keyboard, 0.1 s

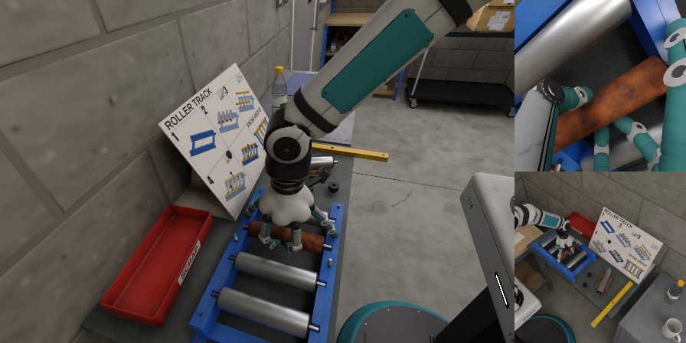R 38 466 350, 0 100 0, -32 0 -95, 34, tips 0 -27 146, 99 -32 140, 13 21 145, -13 21 145, -98 -32 141. Base. Camera 527, -3 63 77, 100 5 0

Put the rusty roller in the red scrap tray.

> r8 x15 index -1 0 1 little 1 1 1
